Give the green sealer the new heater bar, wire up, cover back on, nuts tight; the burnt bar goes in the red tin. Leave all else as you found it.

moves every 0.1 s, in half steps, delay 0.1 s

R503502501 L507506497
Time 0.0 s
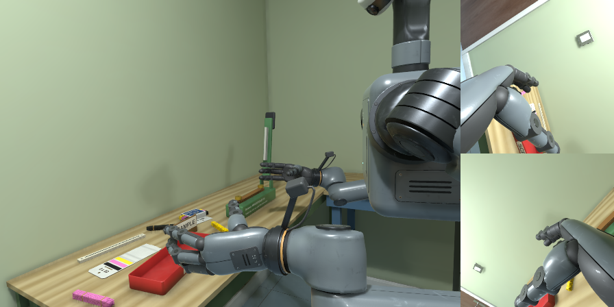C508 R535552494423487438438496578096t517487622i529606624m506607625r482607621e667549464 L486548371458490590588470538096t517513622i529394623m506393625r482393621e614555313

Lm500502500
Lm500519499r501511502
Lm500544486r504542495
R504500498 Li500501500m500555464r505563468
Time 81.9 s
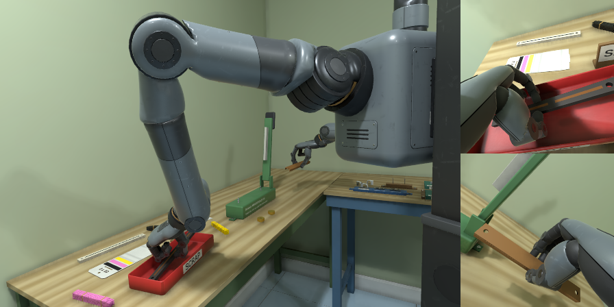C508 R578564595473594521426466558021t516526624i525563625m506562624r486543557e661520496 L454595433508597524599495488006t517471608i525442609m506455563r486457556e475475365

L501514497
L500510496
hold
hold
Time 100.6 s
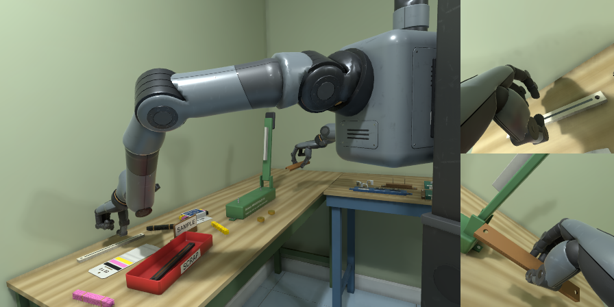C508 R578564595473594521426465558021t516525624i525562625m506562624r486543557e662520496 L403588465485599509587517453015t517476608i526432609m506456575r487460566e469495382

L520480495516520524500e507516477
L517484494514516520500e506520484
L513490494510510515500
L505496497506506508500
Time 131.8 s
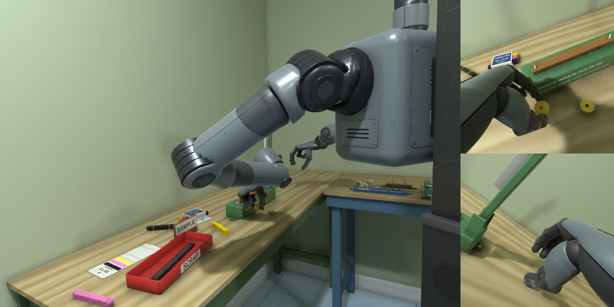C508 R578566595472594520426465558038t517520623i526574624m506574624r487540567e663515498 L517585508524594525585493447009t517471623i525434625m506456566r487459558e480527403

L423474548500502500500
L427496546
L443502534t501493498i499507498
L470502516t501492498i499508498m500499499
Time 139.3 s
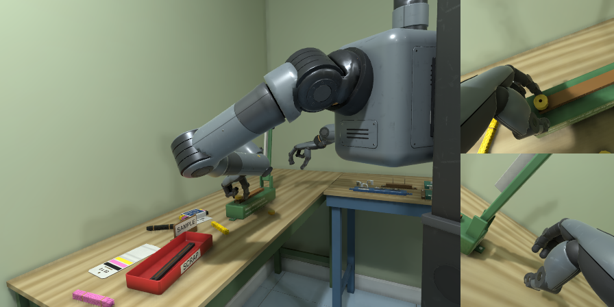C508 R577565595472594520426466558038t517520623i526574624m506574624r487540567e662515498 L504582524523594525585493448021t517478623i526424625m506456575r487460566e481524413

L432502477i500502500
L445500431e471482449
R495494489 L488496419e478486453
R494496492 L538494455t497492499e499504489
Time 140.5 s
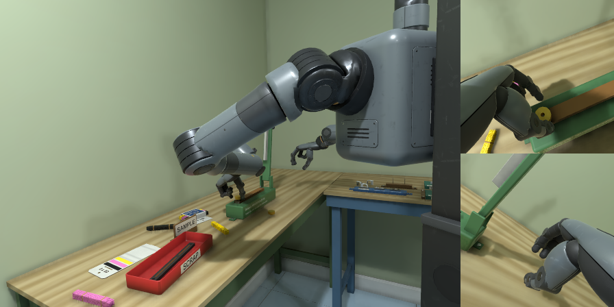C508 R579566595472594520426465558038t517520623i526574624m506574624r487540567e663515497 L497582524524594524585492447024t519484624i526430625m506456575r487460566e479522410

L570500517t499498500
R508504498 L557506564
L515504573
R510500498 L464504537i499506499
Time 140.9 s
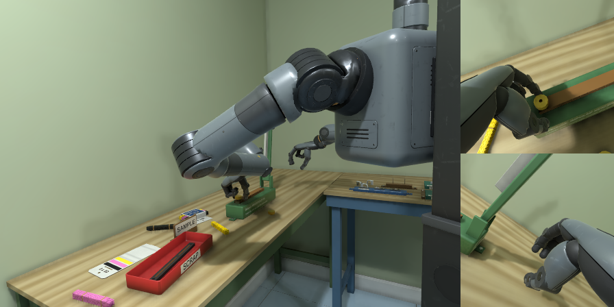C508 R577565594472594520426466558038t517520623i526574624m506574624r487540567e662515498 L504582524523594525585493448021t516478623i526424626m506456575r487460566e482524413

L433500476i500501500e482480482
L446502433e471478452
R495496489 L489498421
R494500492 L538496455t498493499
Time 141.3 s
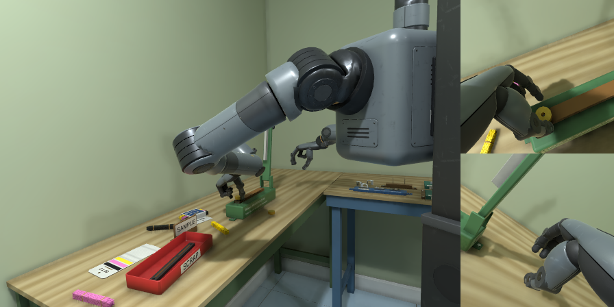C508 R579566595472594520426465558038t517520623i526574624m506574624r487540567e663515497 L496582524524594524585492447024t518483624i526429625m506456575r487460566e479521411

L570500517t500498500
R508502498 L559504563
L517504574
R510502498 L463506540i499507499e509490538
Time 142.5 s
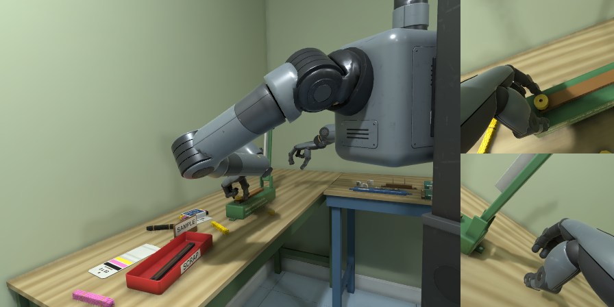C508 R577565595472594520426466558038t517520623i526574624m506574624r487540567e662515498 L504582524523594525585493448021t516477624i526423626m506456575r487460566e481524413

R506496490 L468502489
R498494490 L470502474i500501500
R494496492 L482504482
L497502495i500499500
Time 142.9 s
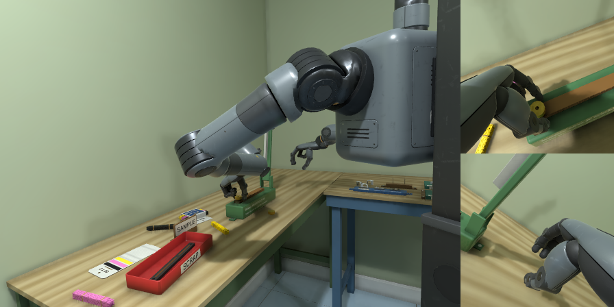C508 R579565595472594521426465558038t517520623i526574624m506574624r487540567e663515497 L501583525523594525585493448018t516478624i526431625m506456575r487460566e481524413

hold
hold
hold
R501498493
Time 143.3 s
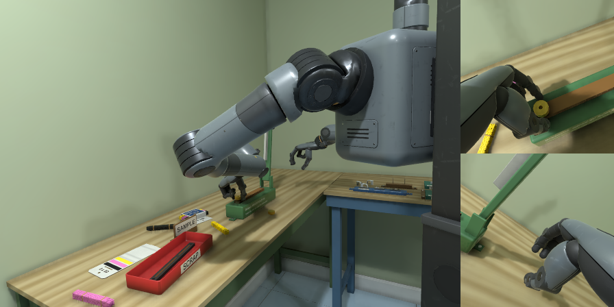C508 R578566595472594520426466558038t517520623i526574624m506574624r487540567e663515497 L500583524524594524585492448019t516478624i526430625m506456575r487460566e481524412

L498500496
hold
hold
hold
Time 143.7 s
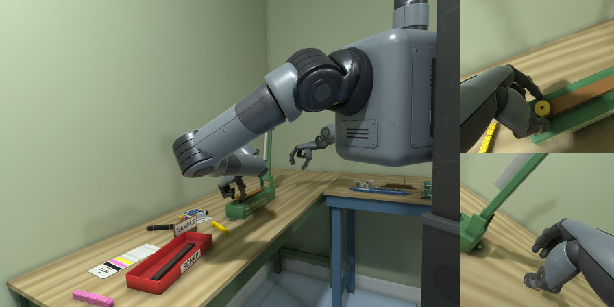C508 R578566595472594520426466558038t517520623i526574624m506574624r487540567e663515497 L500583524524594525585492448019t516478624i526430625m506456575r487460566e480523412

L500500496
L502500499
L506496522
L507494543
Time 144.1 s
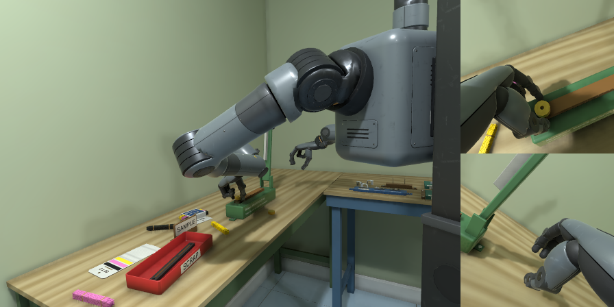C508 R578565595472594520426465558038t517520623i526574624m506574624r487540567e663515497 L500583525524594525585492448019t516478624i526430625m506456575r487460566e480523412

L480496509t501499500e502492519
L450502455e477480465
L471500425503500501500t499495499e475484448
L516494431t497490498
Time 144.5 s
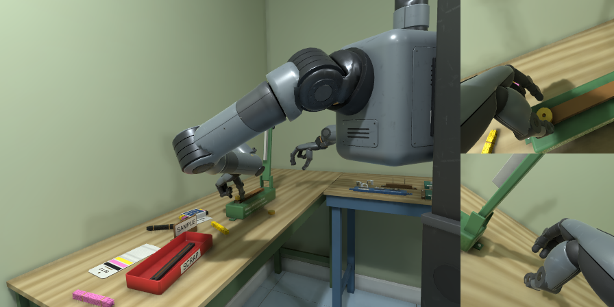C508 R579566595472594520426466558038t517520623i526574624m506574624r487540567e663515497 L496582524523594524585493448025t518484625i526430625m506456575r487460566e480522412

R496498491 L558496483t499495499
R505502497 L572502543t500499500
L532504571t500501500
R509504500 L491506564i499507499
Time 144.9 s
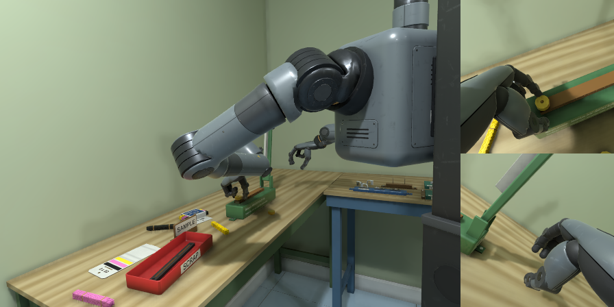C508 R577565594472594521426466558038t517520623i526574624m506574624r487540567e662515498 L504581524523594526585493448020t517477623i526424625m506456575r487460566e480524410

R508500494 L444504509t500501500e494484512
R499494489 L431502449i500501500
R494494487502500499500 L466498419500500500500
R493496490 L512494428t496492499
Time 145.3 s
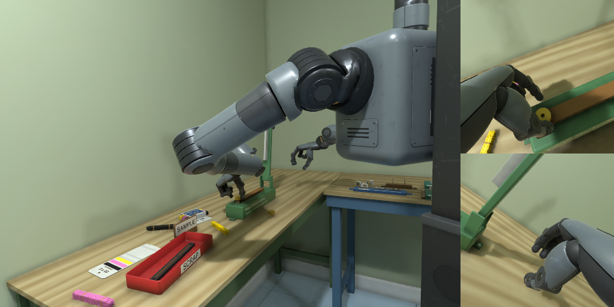C508 R580566595472594520426465558038t517520623i526574624m506574624r487540567e663515497 L496582524523594525585493447024t518484624i526430625m506456575r487460566e480522412

R495500494 L559498485t499496500
L572504545t500499500e536526571
R509504500 L534504572e535514583
L491506564
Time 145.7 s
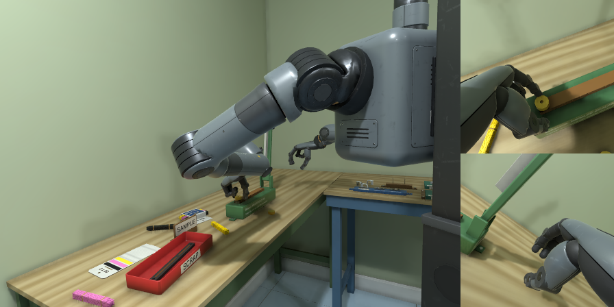C508 R577565594473594521426466557038t517520623i526574624m506574624r487540567e662515498 L504581524523594526585493448021t516478624i526424625m506456575r487460566e480524410

R509498496500502500500 L443502510
L431500449
R494496487 L468500420
L513494430t496492499e486492467
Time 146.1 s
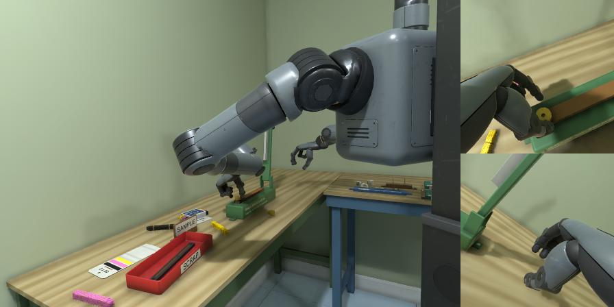C508 R580566595473594521427466559038t517520623i526574624m506574624r487540567e663515497 L496582524523594525585493447024t519484624i526430625m506456575r487460566e480523412

R495500494500498500500 L558498486e512512521
L570504544t500499500e536526571
R509502500 L534504572e537518582
R510502498500502500500 L493502565
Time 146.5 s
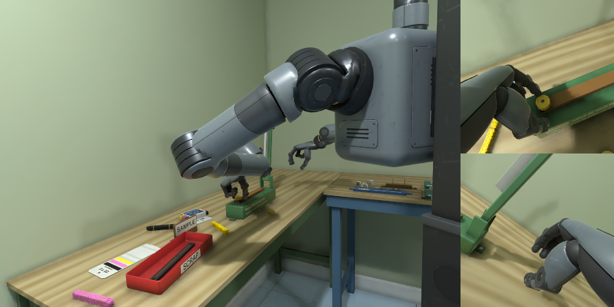C508 R577565594472594520426466557038t517520623i526574624m506574624r487540567e662515498 L504581524523594526585493448021t516478623i526424625m506456575r487460566e480524410

R511500495 L444502509
L432502450
R495494489 L468500422
R493496490 L508496423e485492463
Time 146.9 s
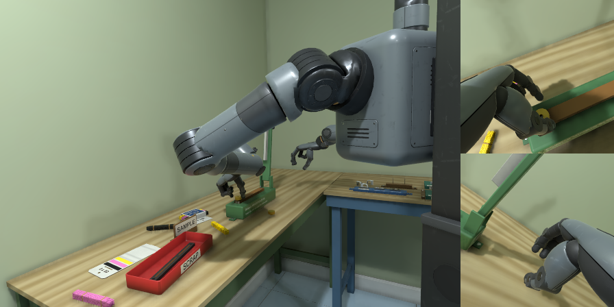C508 R580566595473594521427466559038t517520623i526574624m506574624r487540567e664515497 L497582525524594525584493447025t522485624i526430625m506456575r487460566e480523412

R489498492 L555498481500500500500t497495499e510510517
R500502496500500500500 L569504543t499498500e535526570
R509504500 L535504574e539520581
R513504500 L495502569t501500500e526504563
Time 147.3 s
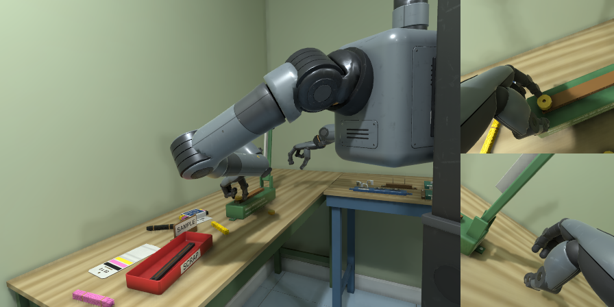C508 R576565594473594521426466557038t517520623i526574624m506574624r487540567e662516498 L503581523523594526586493449021t516477624i526424625m506456575r487460566e480524410

R514500496 L448502511500502500500e497490508
L434500449e474482459
R494494487 L467500421t499500500e474486446
R490496489 L509496427t494493499e489496463
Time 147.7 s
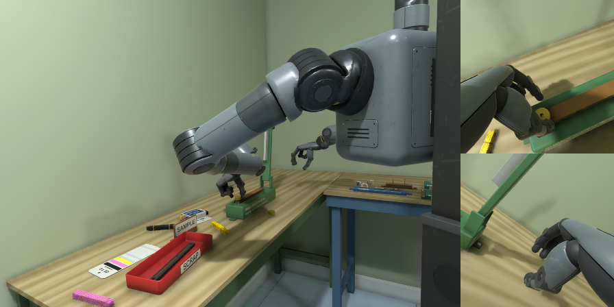C508 R580566595472594521426466558038t517520623i526574624m506574624r487540567e664516497 L497582524524594525584493447024t520484624i526430625m506456575r487460566e480522412

R491500495 L557498484500500500500e515516517
R502502499 L571504542t500499500e537530569
R509504500 L542502560e534520572
R511502499 L513502545
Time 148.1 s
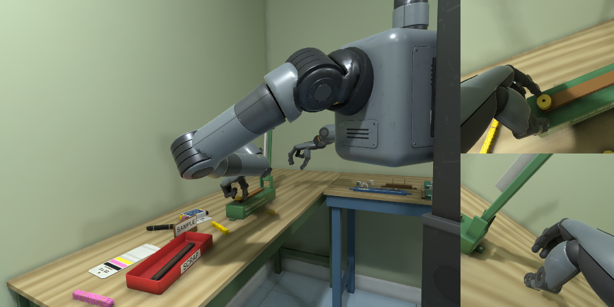C508 R576565594473594521426466558038t517520623i526574624m506574624r487540567e662515498 L504581523523594526585493449022t516478624i526423626m506456575r487460566e480524410

R513500494 L478504506500502500500
L470504479
R495496489 L475504474
R495498494 L487502486
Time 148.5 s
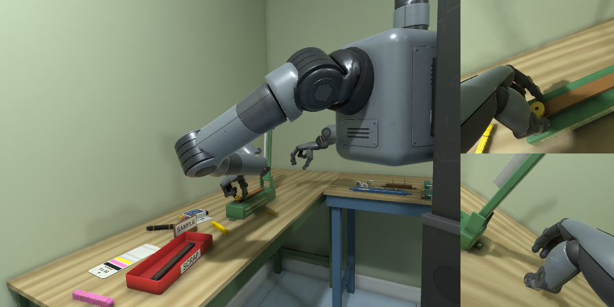C508 R579565595473594521426466558038t517520623i526574624m506574624r487540567e663515497 L501582525524594525584493447018t517478624i526430625m506456575r487460566e481524413

hold
hold
L504500498
hold
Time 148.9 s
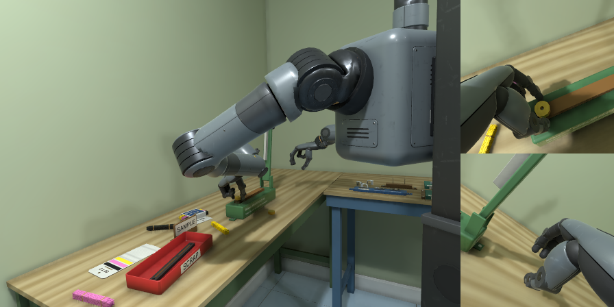C508 R578566595473594521426466558038t517520623i526574624m506574624r487540567e663515497 L500583524524594525584493447018t517478624i526430625m506456575r487460566e480523411

Lt500495500i500504500
hold
R502500495 Lt500495500i500504500
Lt500496500i500505500
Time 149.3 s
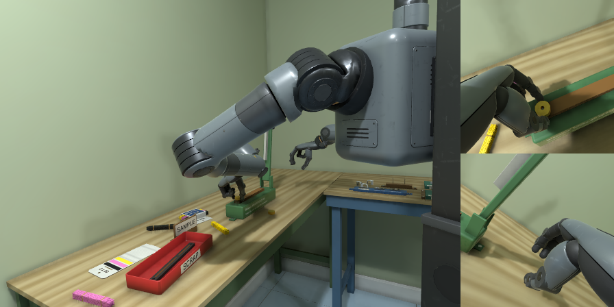C508 R578566595473594521426466558038t517520623i526574624m506574624r487540567e663515497 L500582524524594525584493447013t517474624i525433625m506456575r487460566e480523411

Lt500501500
Li499505500
Lt501491498i499508498m500500499r500500499
Lt502481495i499516494m500500497r500500497
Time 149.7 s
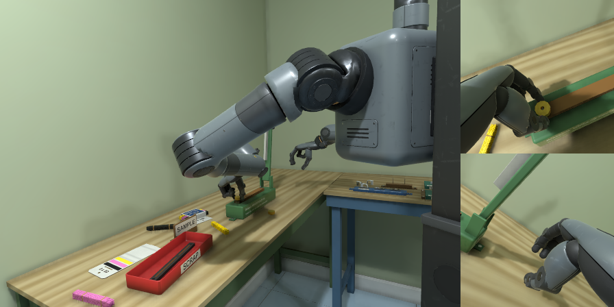C508 R578566595473594521426466558038t517520623i526574624m506574624r487540567e663515497 L500582524524594525585493447012t517475624i525436625m506456575r487460566e480523411

Lt502482495i499514494
Li499514495m500500497r500500497
Li499515495m500500497r500500497
Lm500500497r500500497
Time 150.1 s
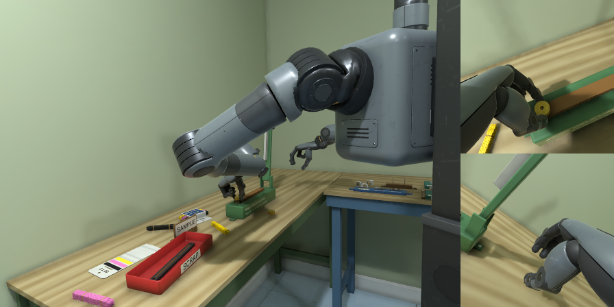C508 R578566595473594521426466558038t517520623i526574624m506574624r487540567e663515497 L500583524524594525585493447009t516472623i525437625m506456571r487460563e480523411

Lt503483496i499516494m500500497r500500497
Li499517494m500500497r500500497
Lt503482495m500500497
L501500497501506502500i499518493m500500497r500499498
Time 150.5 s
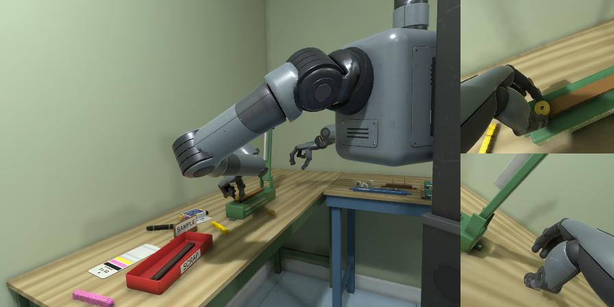C508 R578566595473594521426466558038t517520623i526574624m506574624r487540567e663515497 L500582524524594525585493447008t516471624i525437625m506456567r487460559e480523411

L499500498501520502500t503481494m500500497
L497500499500532500500t503478493i498521492m500499498r500499499
L498500501502536499500t503476492i498523491r500499499
L498500501503536501500t503474490i498525489m500499499r500499499
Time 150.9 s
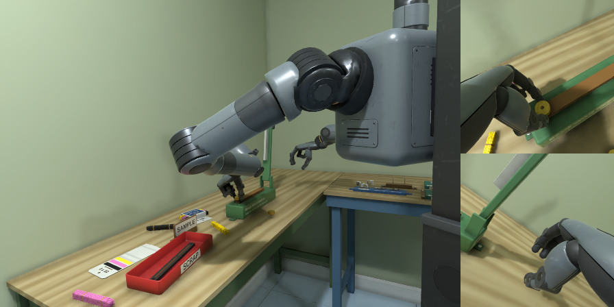C508 R578566595473594521426466558038t517520623i526574624m506574624r487540567e663515497 L500583524527594521577493437009t517472624i525437625m506456564r487459558e479521410

L500500500501538502500r500499499
L500500500500534500500e493476519
L500500500500524500500t501474491
L502500499500516500500
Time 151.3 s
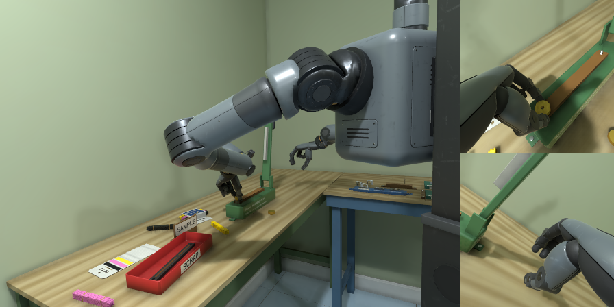C508 R578566595473594521426466558038t517520623i526574624m506574624r487540567e663515497 L499583525531594514558493419009t518472623i525437625m506455563r486458557e476517409

L501500497500512500500
L501500497503512501500
L502500499503514501500
L501500497500512500500
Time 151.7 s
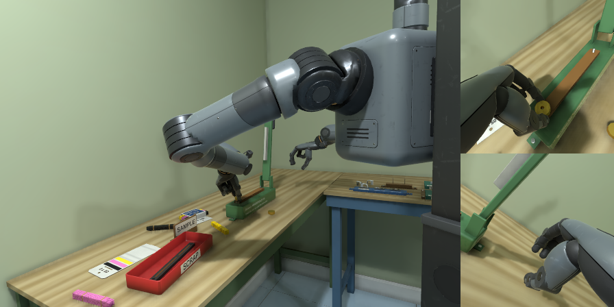C508 R578566595473594521426466558038t517520623i526574624m506574624r487540567e663515497 L499583525532594511549493413009t518472624i525437625m506455563r486458556e476515410

hold
L503500496
hold
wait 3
L505500497
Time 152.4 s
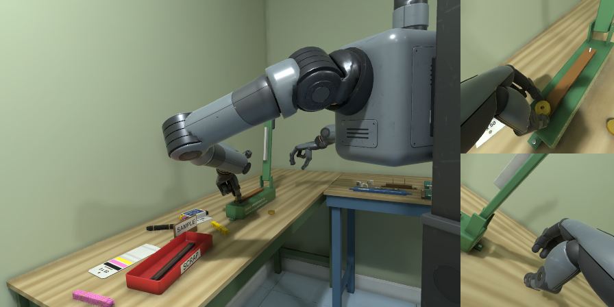C508 R578566595473594521426466558038t517520623i526574624m506574624r487540567e663515497 L499583525533594509546493412009t518472624i525437625m506455563r486458556e475513410

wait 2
L504500498500518500500
L504500500501534502500
L504500500501540502500t500473490i498524490
L504500500501536502500
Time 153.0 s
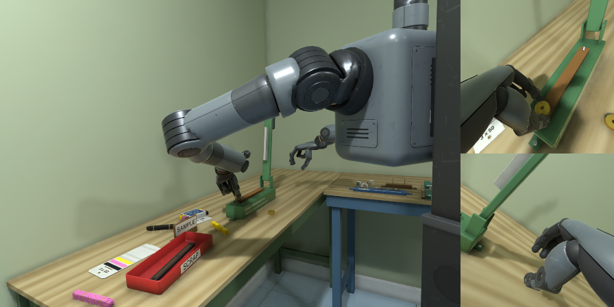C508 R578566595473594521426466558038t517520623i526574624m506574624r487540567e663515497 L499583525533594506536493407010t518473624i525437625m506455563r486458556e475511412

L504500500502522499500
L510500498502510499500t505477492
L509500496500504500500
R506498493 L512500497
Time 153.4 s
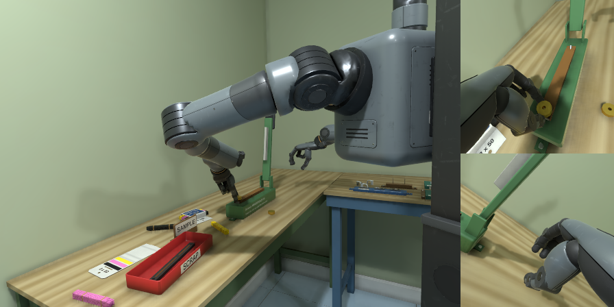C508 R578566595473594521426466558038t517520623i526574624m506574624r487540567e663515498 L498583525534594500520493402006t512468622i525438624m506455563r486458556e474507414

L512500497
hold
R502500495 L511500495t505483495i498518493
L511498495t502494499i500506498
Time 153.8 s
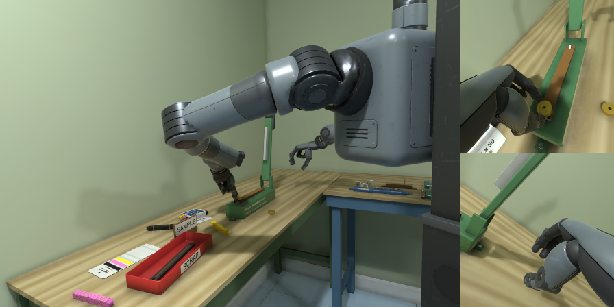C508 R578566595473594521426466558038t517520623i526574624m506574624r487540567e663515497 L498583526534594500520493402006t513469623i525438624m506455563r486458556e474507414

Lt500501500i500499500
L511494495t500501500i500499500
L510488498t500502500i500499500
L510472498500496500500t501502500i500499500
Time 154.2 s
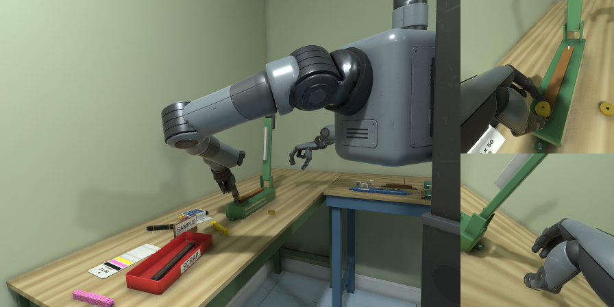C508 R578566595473594521426466558038t517520623i526574624m506574624r487540567e663516497 L499582525534594500519493402010t512471623i525434625m506455563r486458556e474507414

L513458494500490500500t502505500i501496500m500500502r500501502e498486505
L524462491500480500500t503506500m500501505r500501505e500494504
L537476489499470498500t503505501i500496500m500502507r500501505
R499498494 L542490487497464499500m500501508r500501506
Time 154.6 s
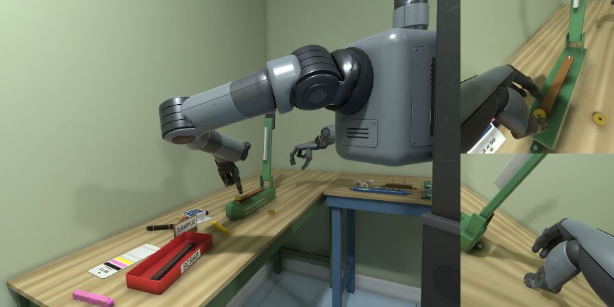C508 R578566595473594521426466558038t517520623i526574624m506574624r487540567e663515497 L502575525534594503526493404016t514475623i525431625m506455565r487458558e473504412

L543496488497462499500t502501500m500500506r500501505
R502500495 L544498490499462498500r500501504
L546500489500462500500t501500500m500500502
L546500489500462500500r500500501
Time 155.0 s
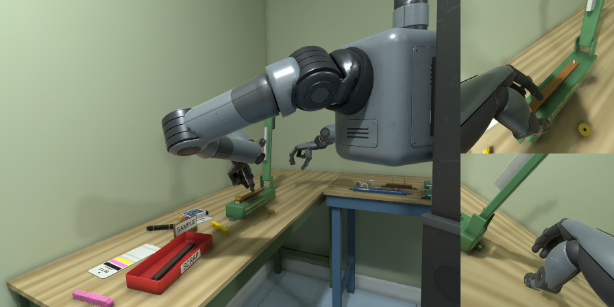C508 R578566595473594521426466558038t517520623i526574624m506574624r487540567e663515497 L512573524532594512555492417019t516478623i526430625m506456574r487460566e475511412

R504498494 L547502491499464498500m500500501r500500501e526534536
L549508490499464498500
L550516489500464500500
L555538489500468500500
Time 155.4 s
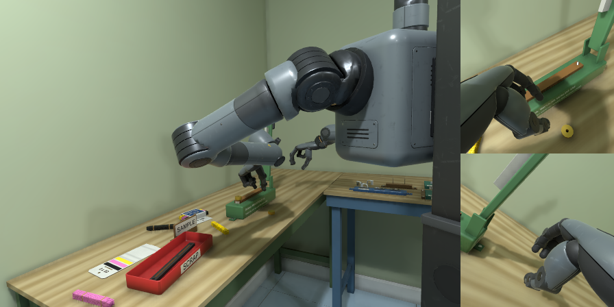C508 R578566595473594521426466558038t517520623i526574624m506574624r487540567e663516497 L522574522527594521576493435019t517478624i526430625m506456575r487460567e479519416

L556558491498476501500
L545564492498486501500e542538529
L531556492e529524519
L515532495
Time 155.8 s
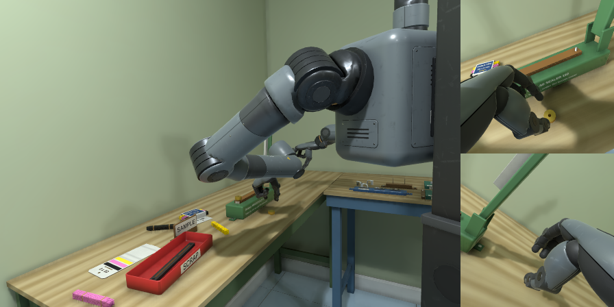C508 R578565595473594521426466558038t517520623i526574624m506574624r487540567e663515497 L531584521523594525584493447019t517478624i526430625m506456575r487460567e488529421

hold
hold
hold
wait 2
L499502498
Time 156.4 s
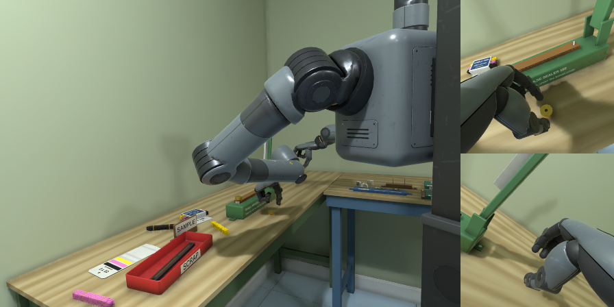C508 R578566595473594521426466558038t517520623i526574624m506574624r487540567e663516497 L533588521523594525584493447019t517478624i526430625m506456575r487460567e489530422

L497502499
hold
hold
hold
L496522506
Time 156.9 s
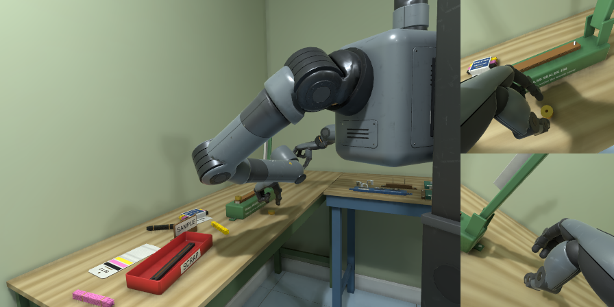C508 R578566595473594521426466558038t517520623i526574624m506574624r487540567e663516497 L533588521523594525584493447019t517478624i526430625m506456575r487460567e489530422

L493542514499498498500
L494546512
L497534504
L500526500
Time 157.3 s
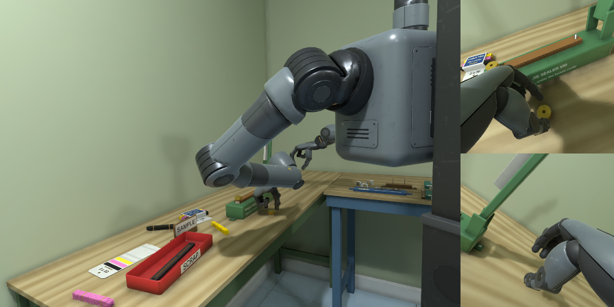C508 R578566595473594521426466558038t517520623i526574624m506574624r487540567e663516497 L531594524524594524585492448019t517478624i526430625m506456575r487460567e492532423

L501518497
L501510497
hold
hold
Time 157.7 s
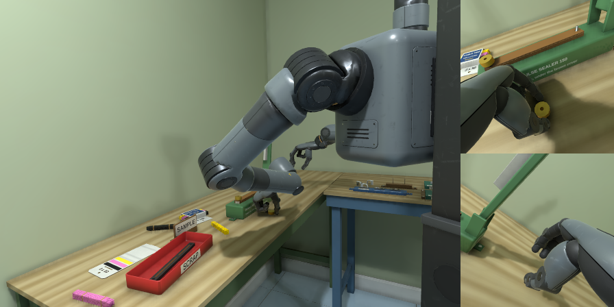C508 R578565595473594521426466558038t517520623i526574624m506574624r487540567e663516497 L531598524524594525585492448018t517478624i526430625m506456575r487460567e493534422

Lt500497500i500503500
Lt500495500i499505500
Lt500495500
Lt500495500i499505500
Lt500496500i499505500
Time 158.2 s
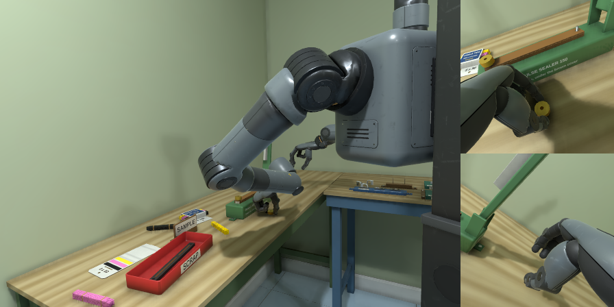C508 R578565595473594521426466558038t517520623i526574624m506574624r487540567e663516497 L531598524524594525585492448013t517474624i525433625m506456575r487460567e493534422

Lt500501500i500503500
Lt501496499i500505498
L501504497500500500500t501491497i499510496m500500497r500500497
Lt502486496i499512496
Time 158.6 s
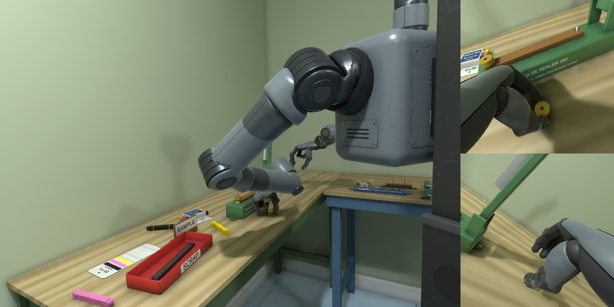C508 R578565595473594521426466558038t517520623i526574624m506574624r487540567e663516497 L531598524524594525585492448010t517473624i525436625m506456575r487460567e493534422

Lt501491498i499508498m500500497r500500497
Lt502491498i499509498m500500497r500500497
Lt502490498i499511497m500500497r500500497
Lt502488497i499512496m500500497r500500497
